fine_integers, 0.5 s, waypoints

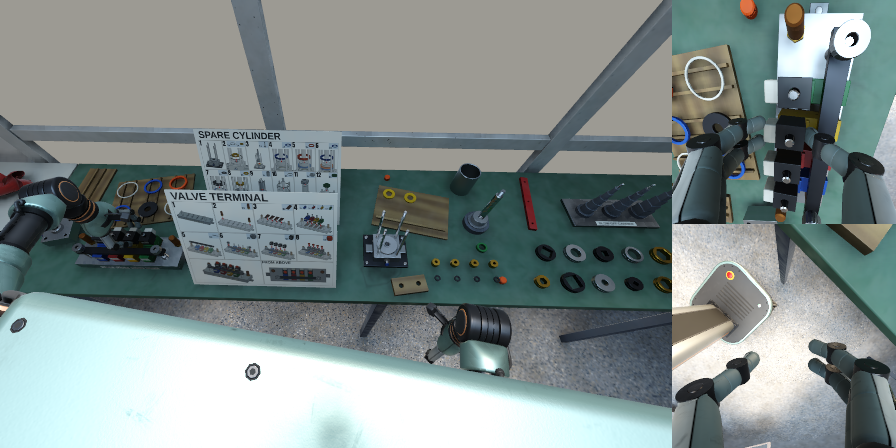R 247 -230 50, 0 -2 -100, 77 -64 1, 53, tips 0 -36 145, 12 35 146, -12 35 146. L 388 669 88, 14 1 -99, -98 -15 -14, 40, tips 0 29 145, 12 -28 146, -12 -28 146. Base. Camera 117 13 788, 50 8 -86, 17 -99 0
24692,-23038,5003,28286,13279,-40,5324,0,-3567,14500,1151,3465,14635,-1151,3469,14646,38818,66944,8776,-22995,19853,-1547,3950,0,2871,14512,1152,-2779,14637,-1151,-2799,14623,0,0,0

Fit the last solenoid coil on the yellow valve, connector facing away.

32412,-30880,5429,27672,14683,-27,5354,0,-3506,14505,1151,3416,14639,-1151,3422,14650,38826,66947,10976,-23001,19857,-1539,5123,0,3528,14521,1152,-3424,14642,-1152,-3429,14620,-3,3,1
